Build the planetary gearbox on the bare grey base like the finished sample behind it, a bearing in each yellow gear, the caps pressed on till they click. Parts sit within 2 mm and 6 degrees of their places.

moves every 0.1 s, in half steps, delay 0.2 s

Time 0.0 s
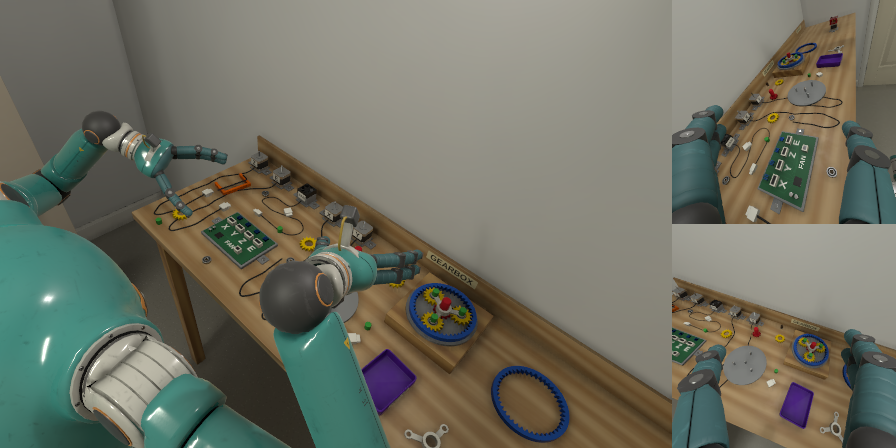C543 R518612357542551576591483462126t500425646i512574647m488574647e518638270 L435642429590539480464537414126t500575645i512426647m488426647e330671452

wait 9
L500500503
L500500517496496505500
L498498538493490513500
L490496562494482525500
L483498582497476535500
L472496593505472541500
L459496601513470544500
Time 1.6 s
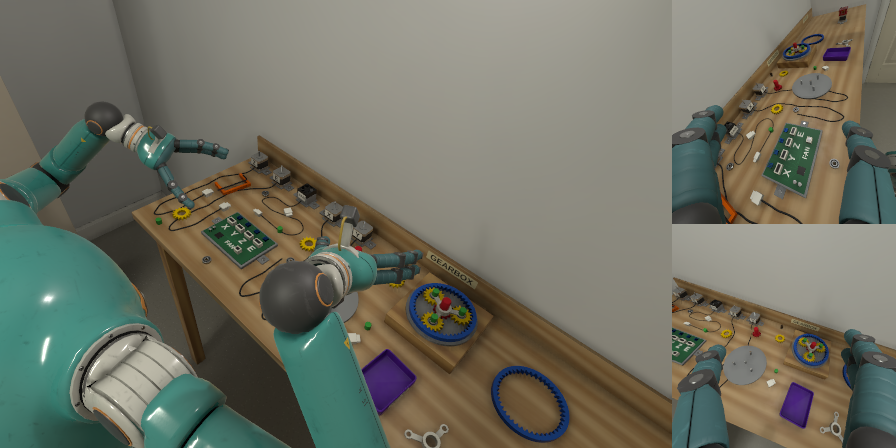C543 R518612357542551575591483462126t500425646i512574647m488574647e518638270 L434642437587547485468530410126t500575645i512426647m488426647e330665455

L448496603517468544500
L441500603521468542500
L438508600525470540500
L437520595525472538500e482454497
L435542587524472535500e480480493
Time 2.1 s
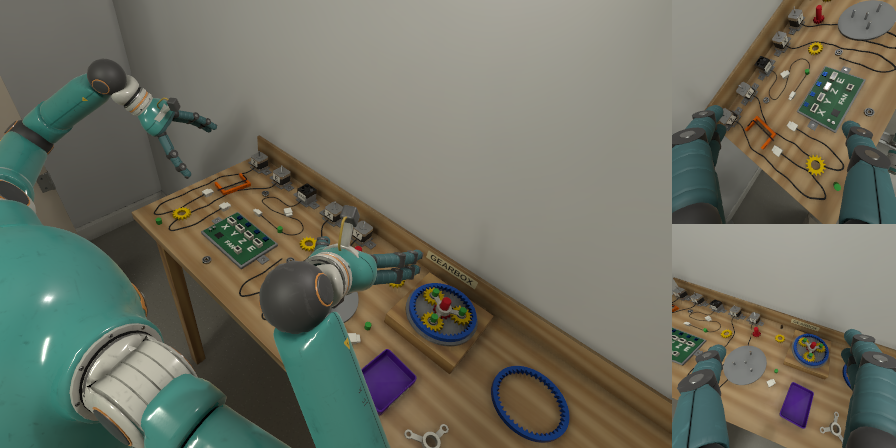C543 R518612357542551575591483462126t500425646i512574647m488574647e518638270 L422642465562577514482531407126t500575645i512426647m488426647e325640461

L440562577525476530500e472488487
L449562564523480526500e474494489
L461546548518484520500e483498493
L472532532512490514500e489502495
L484518518509494509500
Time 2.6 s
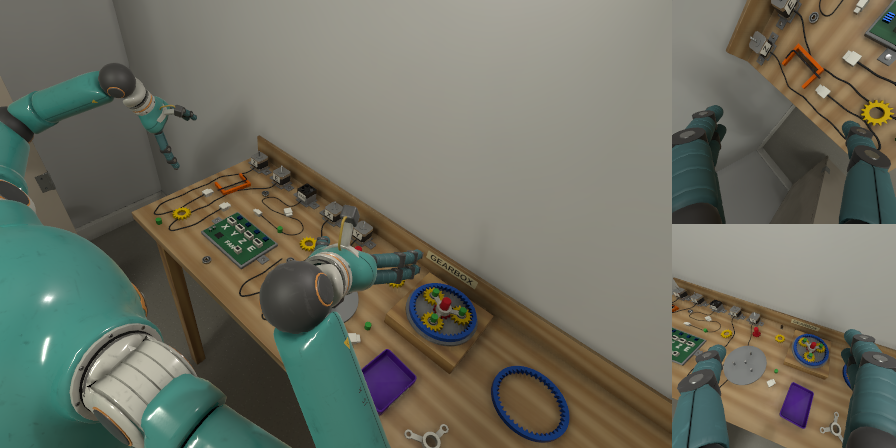C543 R518612357542551576591483462126t500425646i512574647m488574647e518638270 L404654489530585543492547412126t500575645i512426647m488426647e319634458

L493508507
L499504502
hold
hold
hold
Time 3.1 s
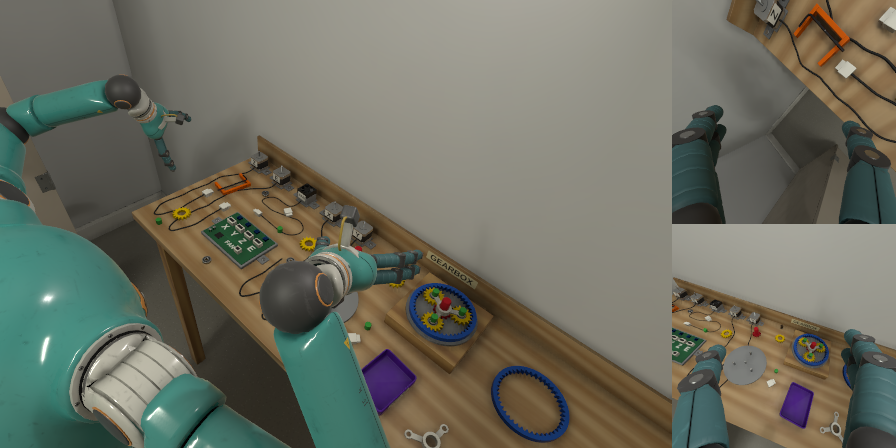C543 R518612357542551575591483462126t500425646i512574647m488574647e518638270 L400658494521584550493553415126t500575645i512426647m488426647e317634458

hold
R500502503499498502500
R503506507499496502500e505508511
R504510508498494503500e506516512
R506514512498492503500e505518514
R504516518496488505500e507520517
R502520521495484504500e510526524
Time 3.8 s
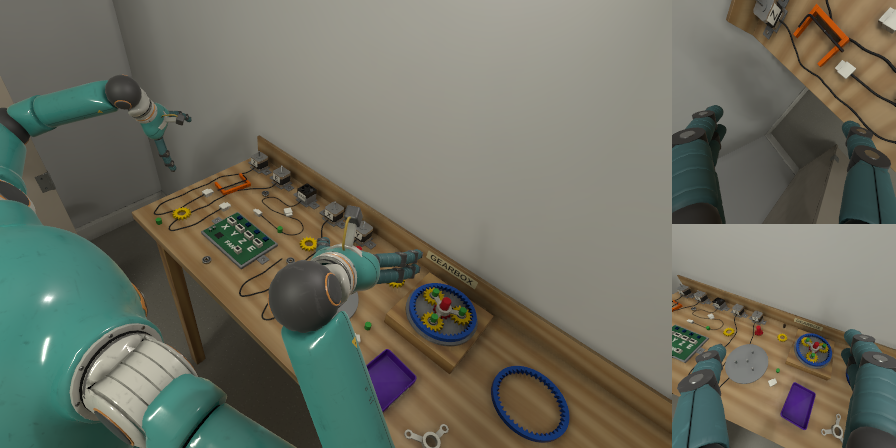C543 R518613358538552576592484465126t500425646i512574647m488574647e518640272 L400658494521584550493552415126t500575645i512426647m488426647e318634458

R501522526495482504500e511528530
R499526532494480505500e512526535
R495526538494476505500e512526541
R490528545494472505500e512528548
R484528553495470504500e512528558
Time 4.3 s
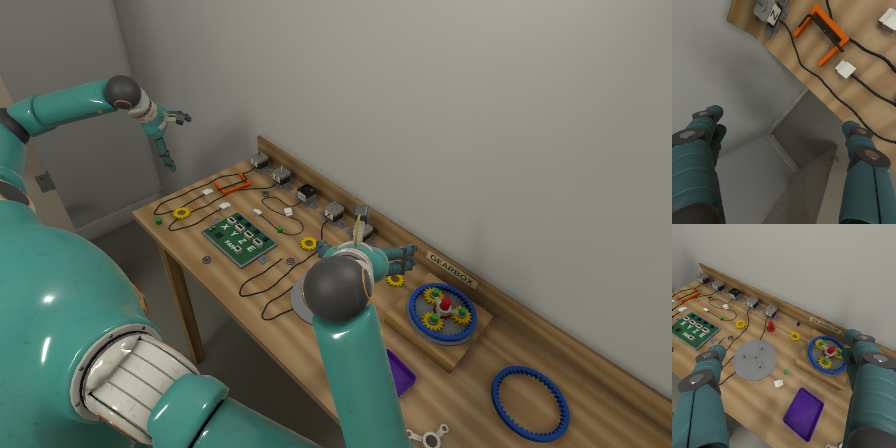C543 R518619365522557579597487482126t500425646i512574647m488574647e521646279 L400658494521584550493553415126t500575645i512426647m488426647e318634458

R478528558493466503500e513526564
R469528564493460500500e513522571
R458526568494458498500e510518579
R449522571495454496500e508514585
R439520574495452494500e505506590
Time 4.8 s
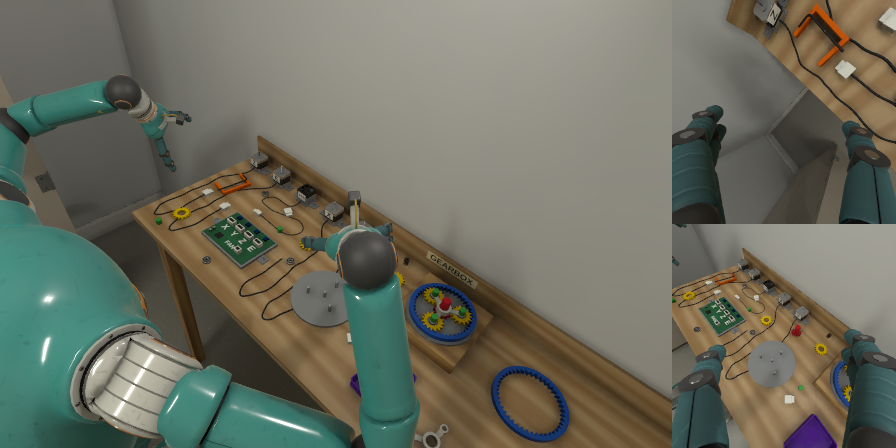C543 R511627381495563578598489516126t500425646i512574647m488574647e524653295 L400658494521584550493553415126t500575645i512426647m488426647e318634458

R430518577494450491500e503500596
R419514575495446489500e499492598
R411514569495444486500
R407512564494446484500
R402514558494446481500e484470597
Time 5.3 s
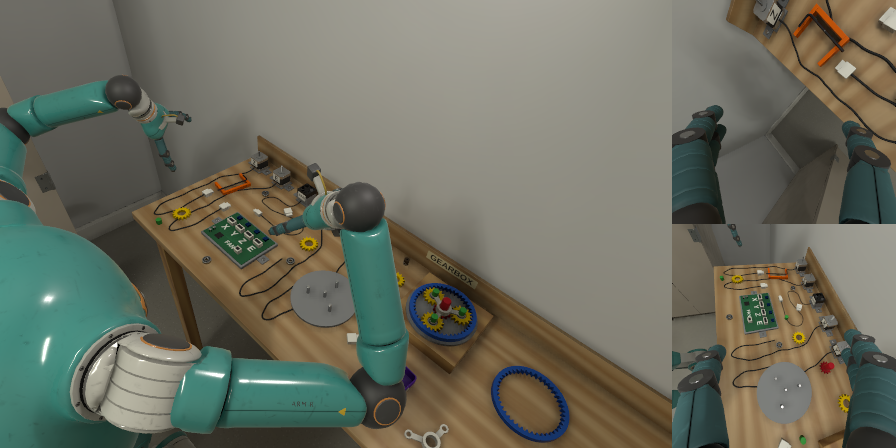C543 R491632401465568564578484560126t500425646i512574647m488574647e526654321 L400658494521584550493553415126t500575645i512426647m488426647e318634458

R399514551495444479500e479462594
R400514544495444477500e476456589
R401516535496448475500e470450582
R406518528495450472500e467448577
R413520521495452472500e463444572
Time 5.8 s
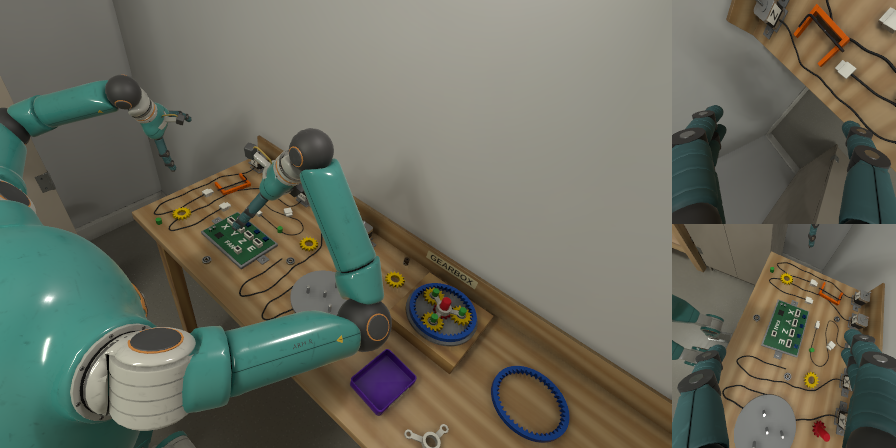C543 R463636415453580537533477592126t500425646i512574647m488574647e521644347 L400658494521584550493553415126t500575645i512426647m488426647e318634458

R422522516494456471500e462444564
R431522510494460471500e459444557
R442522505494462471500e459446550
R452522505495466472500e460448542
R460522504494470474500e459448537
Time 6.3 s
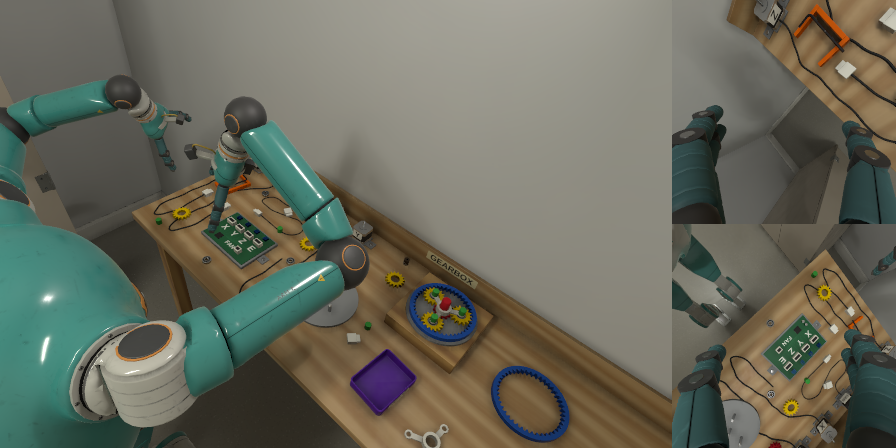C543 R442642419467593514485480597126t500425646i512574647m488574647e510629366 L400658494521584550493553415126t500575645i512426647m488426647e318634458

R467520501496472475500e461452531
R474518501496476478500e465460524
R482516502495482479500e469464519
R487514501496484482500e470470518
R492512501498486486500e476474512
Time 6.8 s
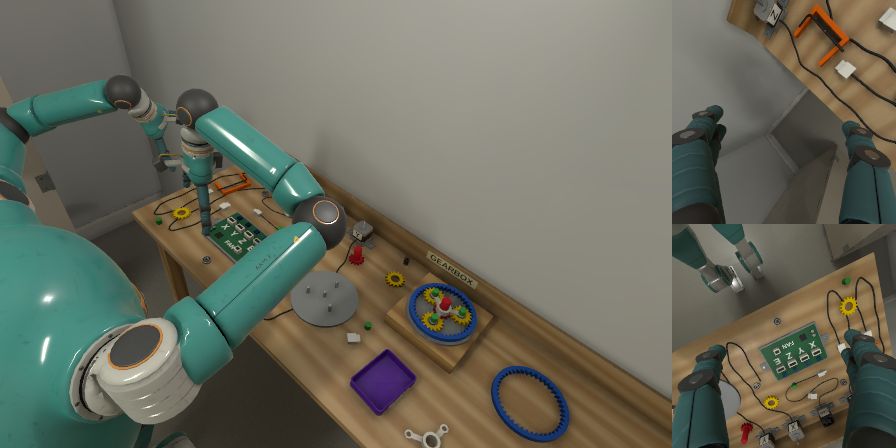C543 R433648419488599503456492589126t500425646i512574647m488574647e499616376 L400658494521584550493553415126t500575645i512426647m488426647e318634458

R494508501498490489500e481478509
R497504500499494492500e488486506
R499502502499496494500
hold
R500500500
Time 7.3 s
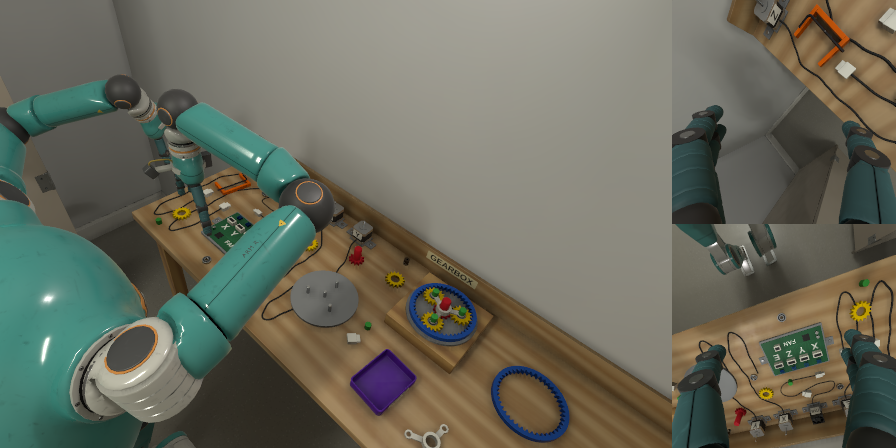C543 R432651419499600500447500585126t500425646i512574647m488574647e494609379 L400658494521584550493553415126t500575645i512426647m488426647e318634458

hold
hold
R500516500507500500500t500507500i500493500m500493500
R500536497513500502500t500512500i500488500m500488500
R500560497519500504500t500511500i500489500m500489500
R501578498519502504500t500509499i500490499m500490499
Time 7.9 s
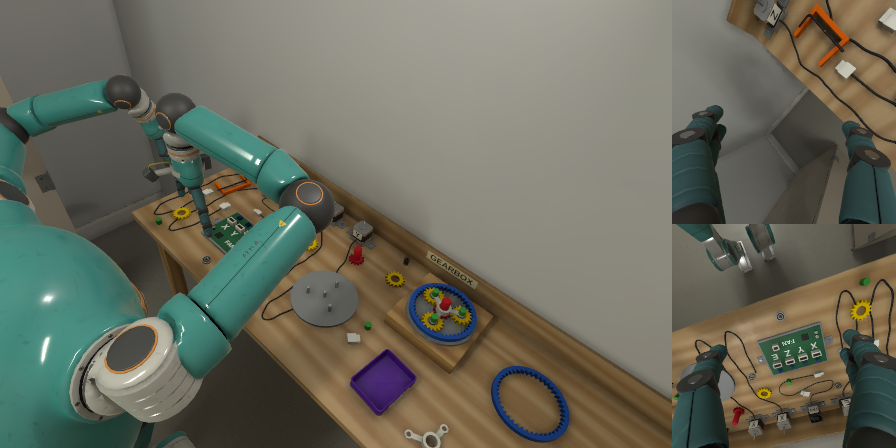C543 R432653419500600503446497584124t500429646i512570647m488570647e494610379 L400658494521584550493553415126t500575645i512426647m488426647e318634458

R503594500t500507500i500489500m500489500
R500600500498500499500t500506500i500489500m500489500e507548500
R499586502487500498500t500506500i500488500m500488500e490540510
R499564504480500498500t500507500i500489498m500489498
R500542503484500498500t500507499i500489493m500489493
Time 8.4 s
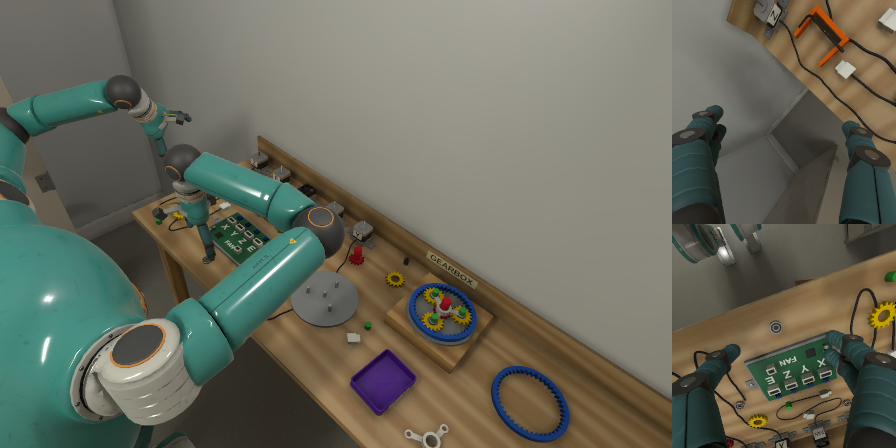C543 R432676419499599511447490584092t500443646i512552647m488552647e499622377 L400658494521584550493553415126t500575645i512426647m488426647e317634458

R500524500491500499500t500508499i500488487m500488487
R500510500t500508498i500488486m500488486
Rt500509494i500489490m500489490
R500500500t500509491i500489495m500489495
Rt500511488
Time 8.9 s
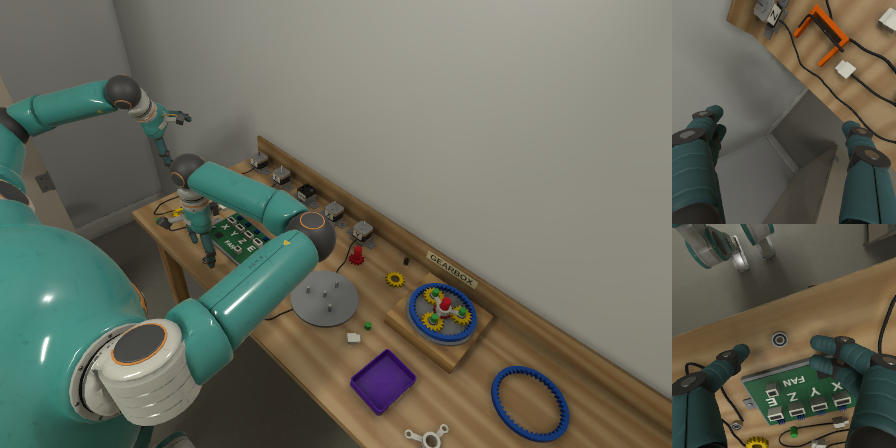C543 R432685419500600501447499585061t500454644i512532633m488532633e496628380 L400658494521584550493553415126t500575645i512426647m488426647e317634458

Rt500512489
Rt500510493
Rt500507497i500499500m500499500
Rt500505499
Rt500496503i500498499m500498499
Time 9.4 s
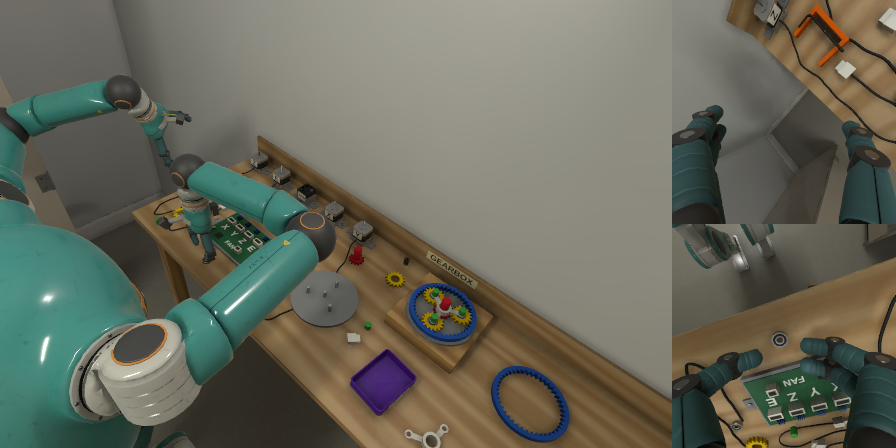C543 R432685419500600501447499585035t500471630i512524630m488524630e496628380 L400658494521584550493553415126t500575645i512426647m488426647e317634458

R500502500t500503500i500499500m500499500
R501510498498500499500
R501520496
R501526496
R501530498
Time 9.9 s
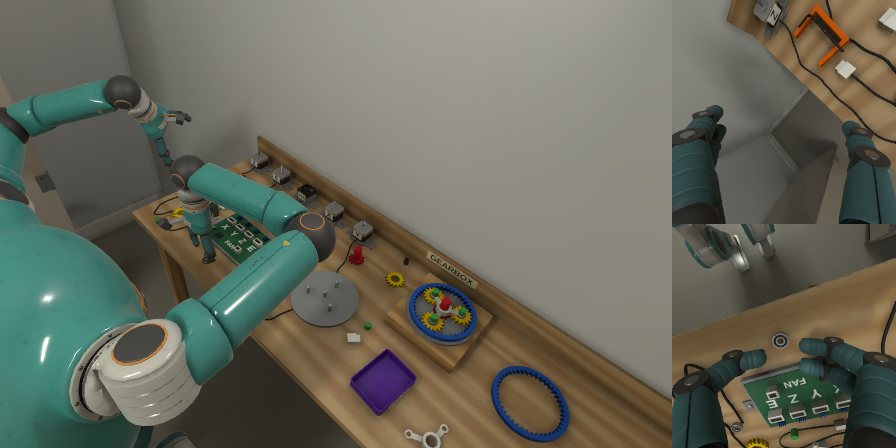C543 R432686419500600500447500585031t500475630i512523630m488523630e496629380 L400658494521584550493553415126t500575645i512426647m488426647e317634458

R501530498
R500526500
R500518500
R500512500
hold
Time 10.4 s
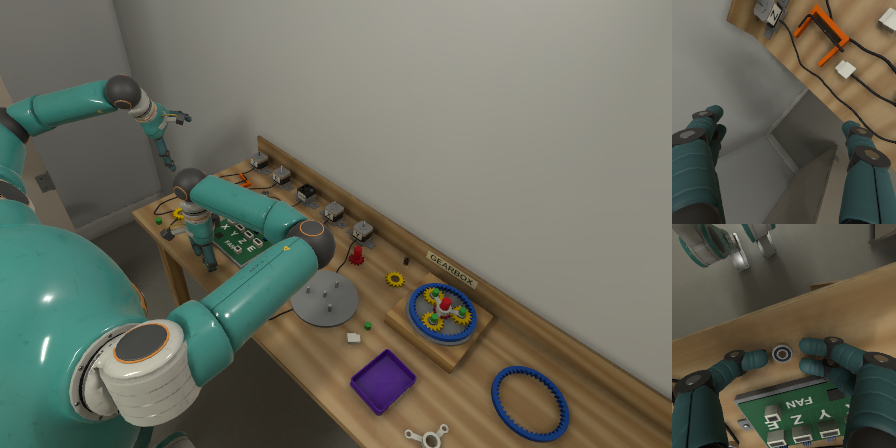C543 R432693418500600500447500585030t500476629i512523630m488523630e496633379 L400658494521584550493553415126t500575645i512426647m488426647e317634458

hold
R500502500t500503500i500496500m500496500
R502504501t500511500i500489500m500489500
hold
Rt500501500i500499500m500499500
Rt500501498i500499498m500499498
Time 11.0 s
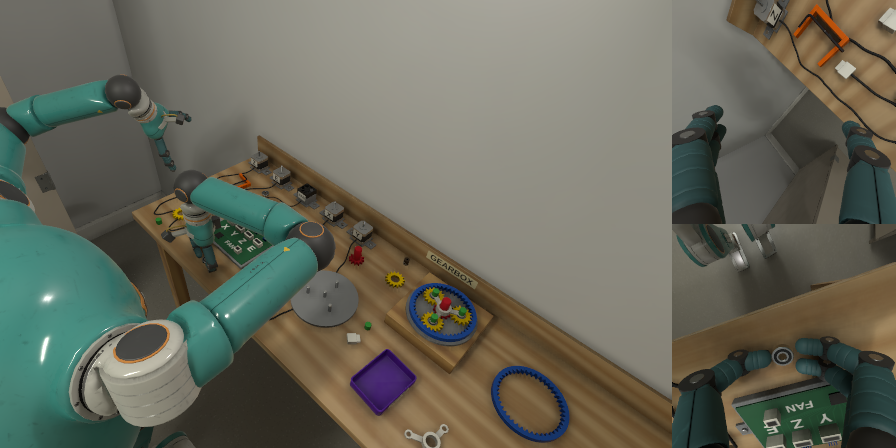C543 R432694419500600500447500585018t500482629i512517630m488517630e496634379 L400658494521584550493553415126t500575645i512426647m488426647e317634458

Rt500503497i500497498m500497498
hold
Rt500505499i500495499m500495499
hold
hold
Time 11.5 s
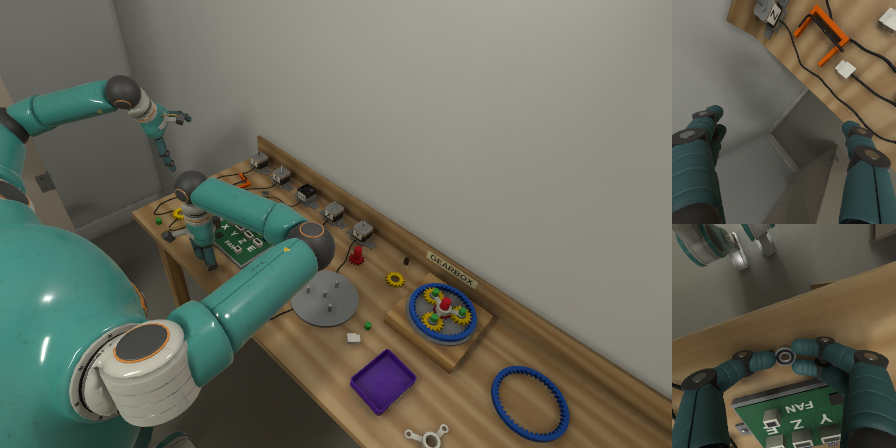C543 R432695419500600500447500585014t500484628i512515629m488515629e496634379 L400658494521584550493553415126t500575645i512426647m488426647e317634458

R501496498t500506498i500495498m500494498
R500492500
R500486500i500494498
R500478500
R501466498513508502500
R504456495528514505500
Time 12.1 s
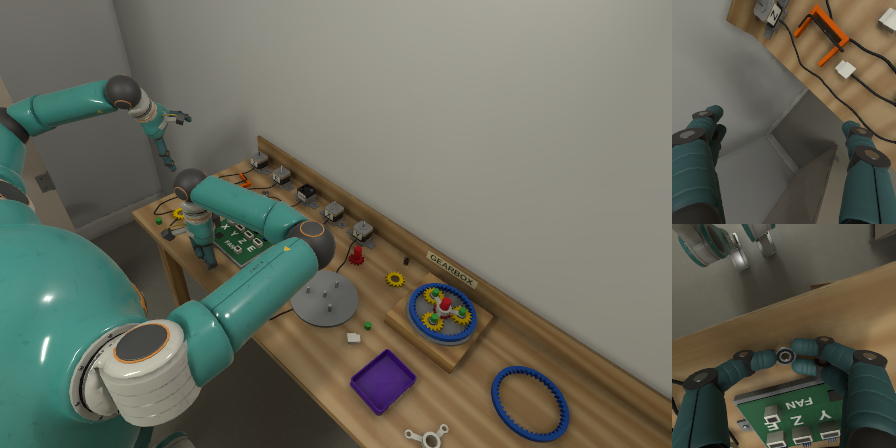C543 R432693418500600500447500585014t500484629i512515630m488515631e496633379 L400658494521584550493552415126t500575645i512426647m488426647e317634458

R511448491540520509500
R522442486546524511500
R547446472540532509500e564476435
R574454462529538508500e567476420
R595468457507542507500e563478412
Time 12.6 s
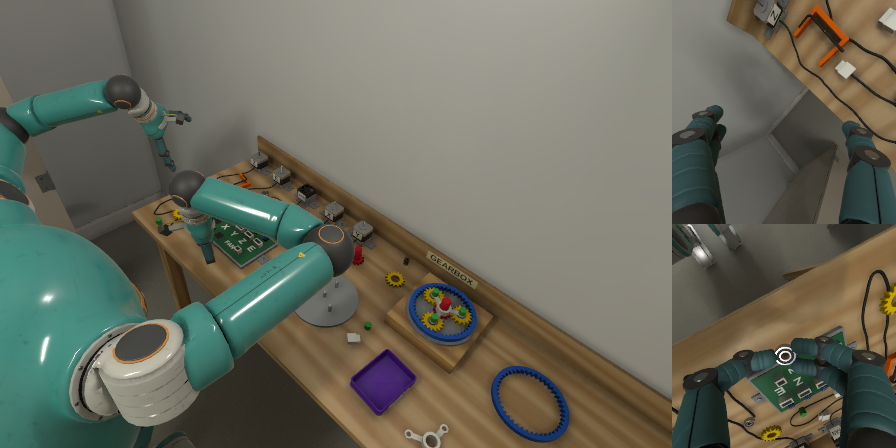C543 R435680417496596528461473588013t500484629i512515631m488515631e506628371 L400658494521584550493552415126t500575645i512426647m488426647e317634458

R607480454488544506500
R611492452481544506500
R611498452484546506500
R611500452488546503500
R611502452492546504500
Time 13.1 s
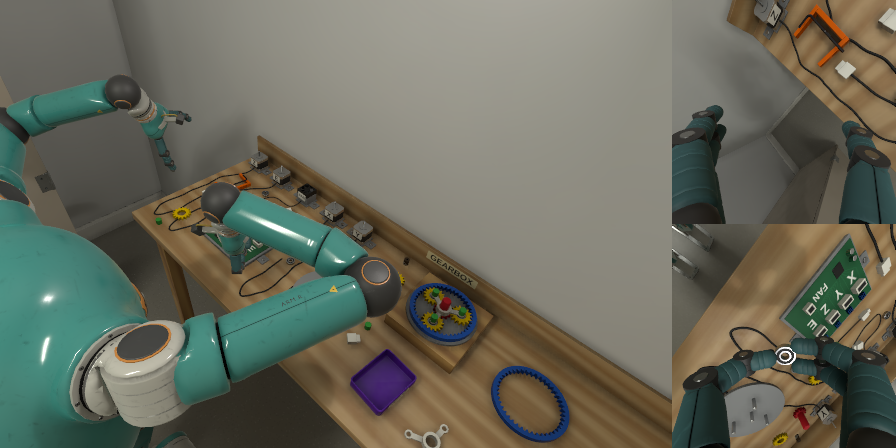C543 R461673406504594533499467595013t500484629i512515631m488515631e522623347 L400658494521584550493552415126t500575645i512426647m488426647e317634458

R612506450494546505500
R612510450494546505500
R607514454486544509500e503484421
R601520459478542514500e500488446
R575526470477534515500
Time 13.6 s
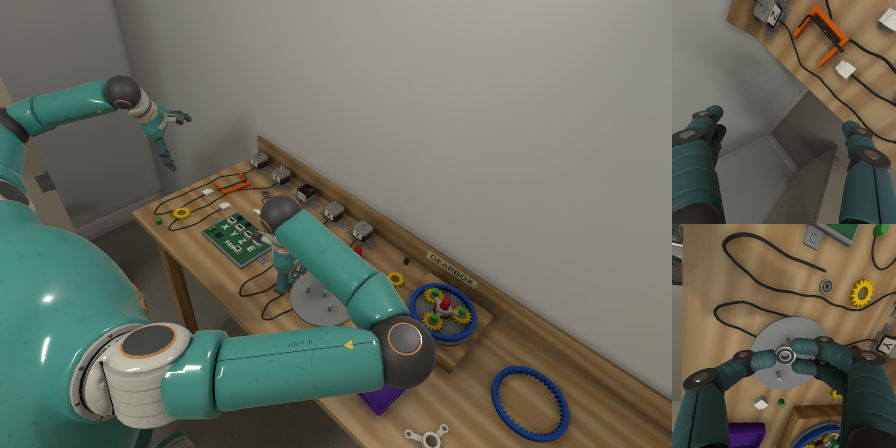C543 R491674392510597522542476588013t500484629i512515631m488515631e529620318 L400658494521584550493552415126t500575645i512426647m488426647e317634458

R551530480481524516500
R527526490487514511500
R510518497492508504500
R502510501496504502500
R500504500t500505498i500494496
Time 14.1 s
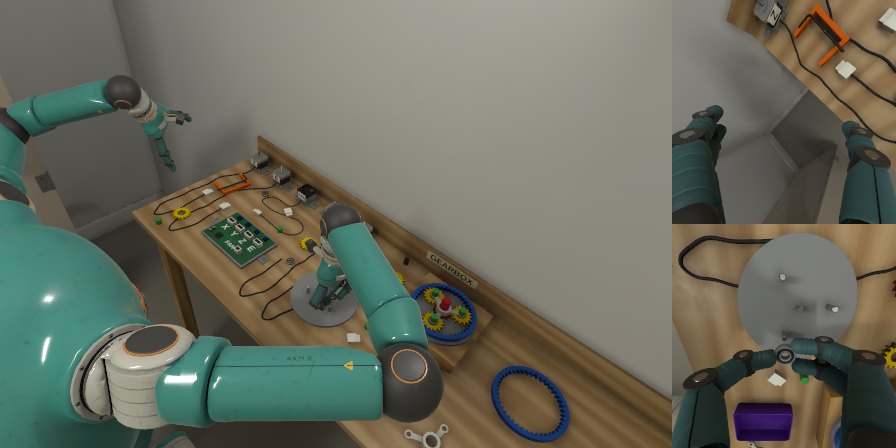C543 R509680384500600502566498575013t500484629i512515631m488515631e529620311 L400658494521584550493553415126t500575645i512426647m488426647e317634458

hold
R500500500
hold
hold
hold
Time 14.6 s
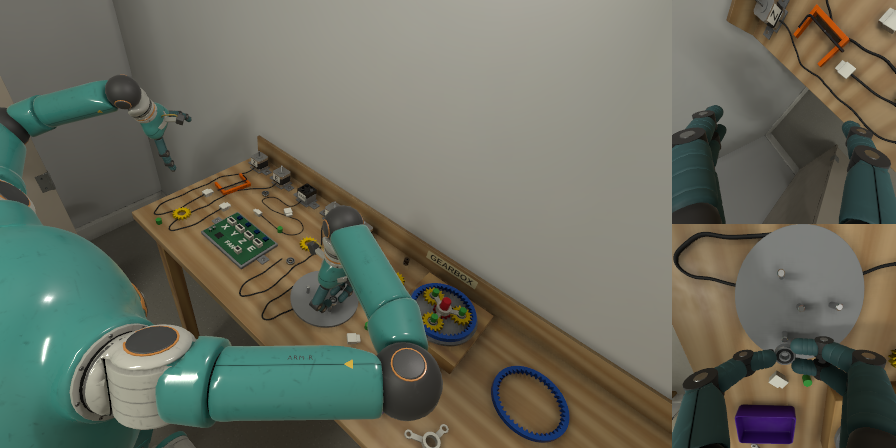C543 R510682384500600500568500574014t500484629i512514630m488515631e529621311 L400658494521584550493553415126t500575645i512426647m488426647e318634458

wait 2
R499504502497500500500
R495510504
R495514504497500500500
R496514502
R499514502498500499500
R499512502
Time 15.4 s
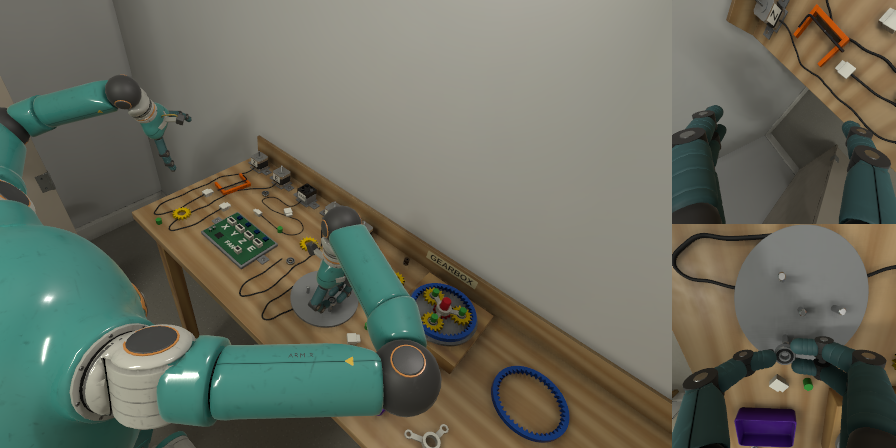C543 R509684385499600499567502574014t500484629i512514630m488515631e529622313 L400658494521584550493553415126t500575645i512426647m488426647e318634458

R499510502
R498508499
R501506498
R501504498
R500504500
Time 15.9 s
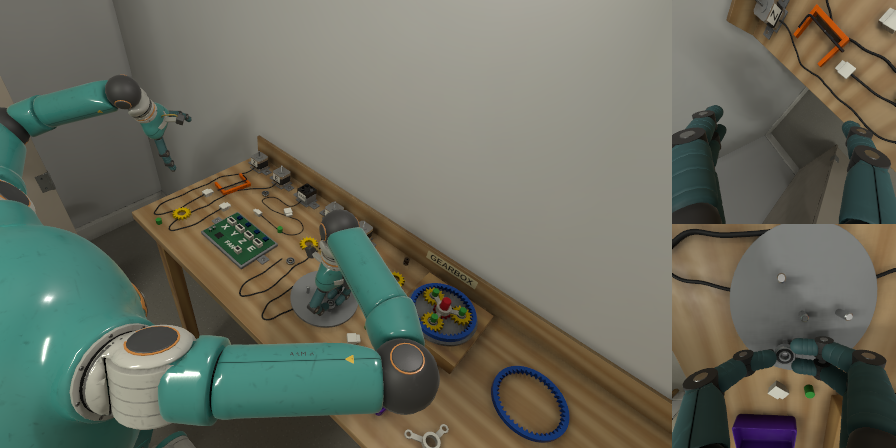C543 R508687385500600498567502574014t500484629i512514630m488515631e529624314 L400658494521584550493553415126t500575645i512426647m488426647e318634458

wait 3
R500502500t500503499i500497498m500497498
R500500500t500500501i500499500m500499500
Rt500498500i500502500m500502500
Rt500497500i500503500m500503500
hold
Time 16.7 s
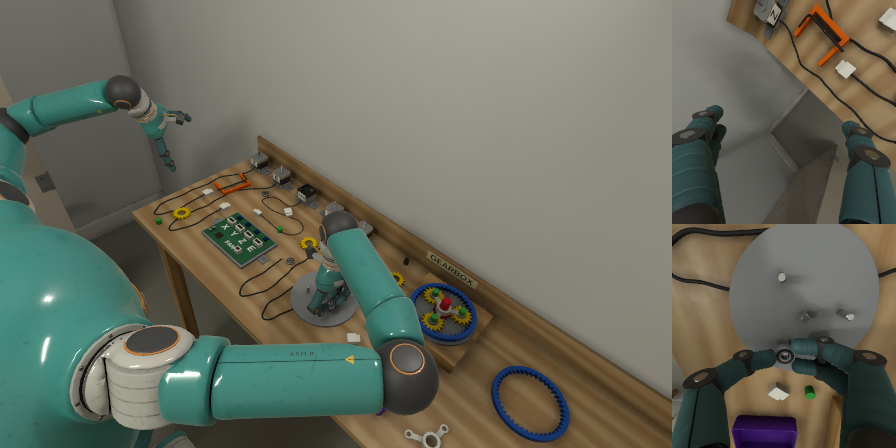C543 R508687385500600498568502574014t500484629i512515630m488515631e529624314 L400658494521584550493553415126t500575645i512426647m488426647e318634458

R500498500
R500494500i500501500m500501500
R500492500i500501500m500501500
R500492500
R500492500
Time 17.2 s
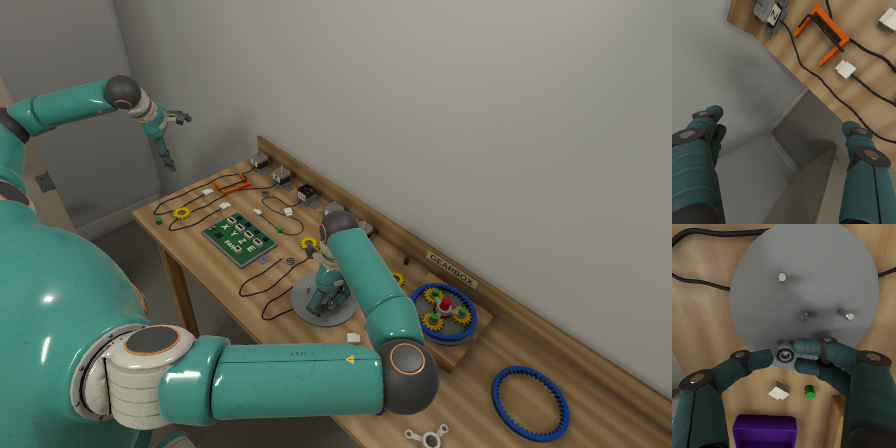C543 R508686385500600498568502574020t500481629i512518630m488518631e529624314 L400658494521584550493553415126t500575645i512426647m488426647e318634458

hold
hold
hold
R499500502502500501500t500505500i500495500m500495500
R499500502504500501500
Rm500495500
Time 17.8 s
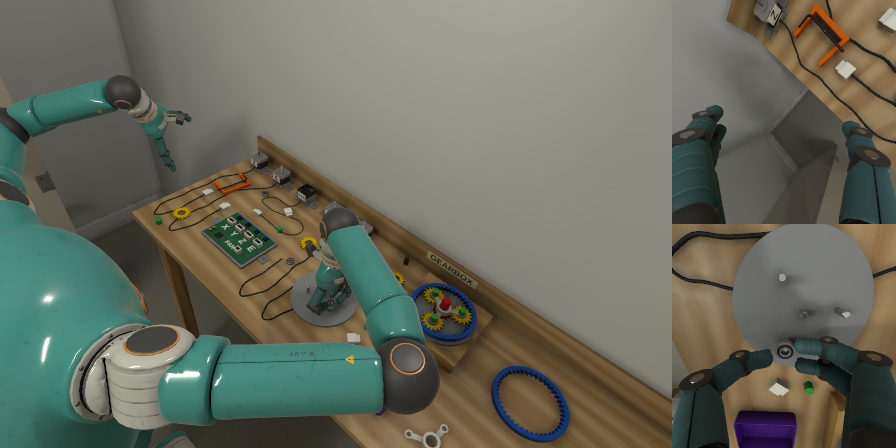C543 R508685385500600498568502574021t500481629i512518630m488518631e529623314 L400658494521584550493553415126t500575645i512426647m488426647e318634458

Rt500503500i500495500m500495500
Rt500503500i500496500m500496500
hold
R500504500t500499500i500499500
R500508500t500499500
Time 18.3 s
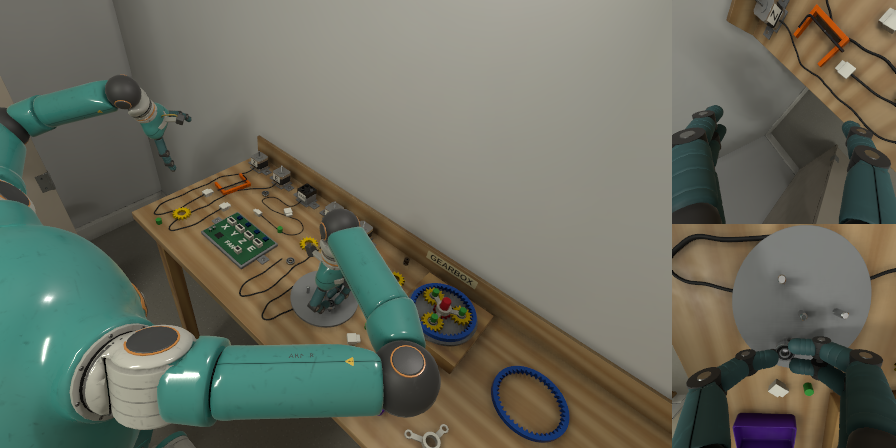C543 R508685385499600500568500574008t500486629i512512630m488512631e529623313 L400658494521584550493553415126t500575645i512426647m488426647e318634458

R499512502
R498518499
R498522499
R500524500m500500501
R500528500
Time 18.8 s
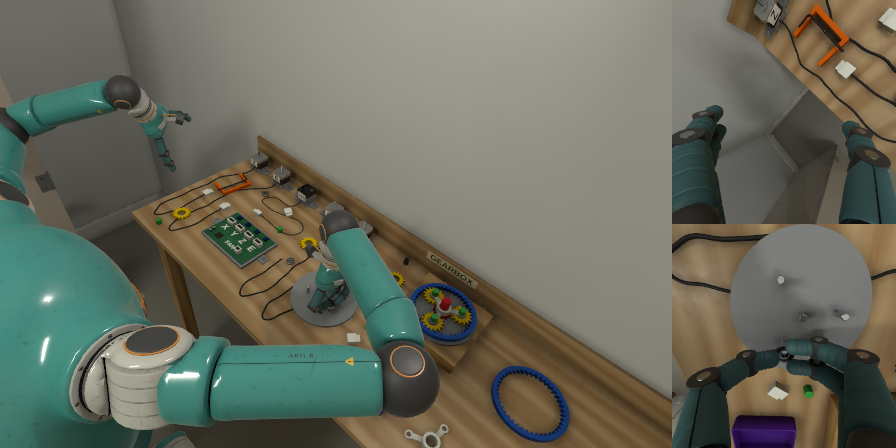C543 R508686385500600500568500574005t500487628i512510629m488510630e529624313 L400658494521584550493553415126t500575645i512426647m488426647e318634458

R500532497
R500532497
R500532497
R500530497
R500530497
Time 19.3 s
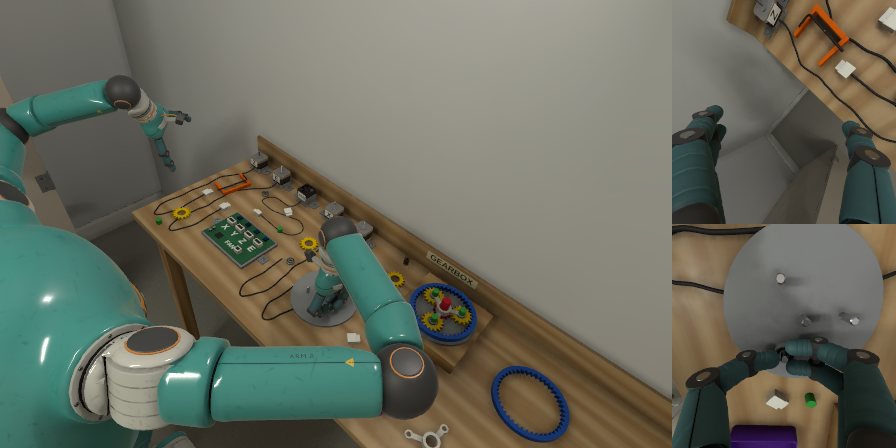C543 R508690386500600500568500574005t500487628i512509629m488509629e529625314 L400658494521584550493553415126t500575645i512426647m488426647e318634458

R500532497
R500536497
hold
hold
R500522497t500500503
R500508497i500502503m500503503
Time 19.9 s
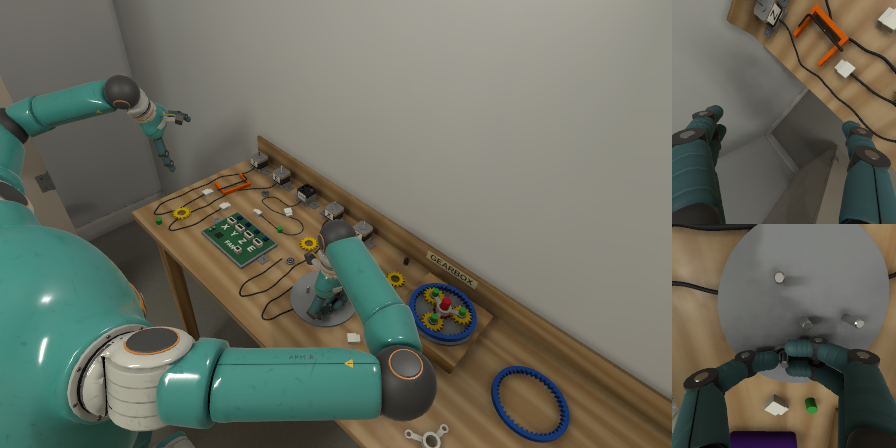C543 R508692386500600501568499574005t500486626i512509627m488508627e529626313 L400658493521584550493553415126t500575645i512426647m488426647e318634458

R500494497t500498503i500504503m500505503
R500482497t500497502i500506502m500506502e500484497
R498470499t500497501m500505501
R498464499501502498500
R500460500507510493500
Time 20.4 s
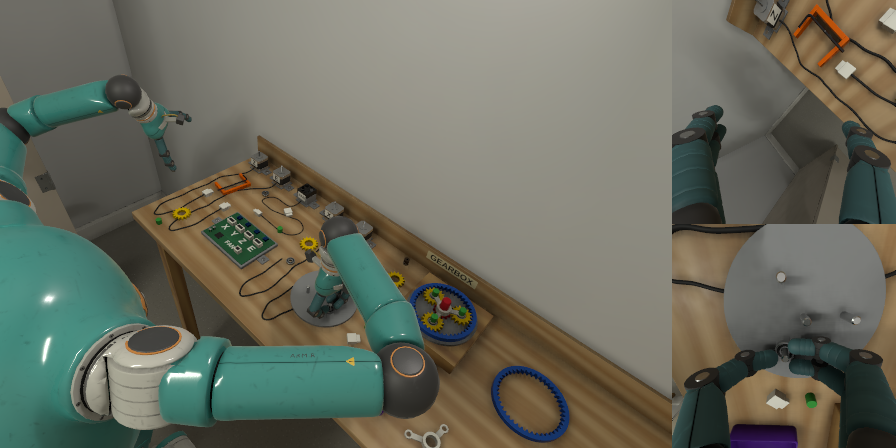C543 R508689385500600500568500574011t500485629i512513630m488513630e529625314 L400658494521584550493553415126t500575645i512426647m488426647e318634458

R498456499515520489500
R498448496522528486500
R498440496526532484500
R498436499529534484500
R498438499528532488500
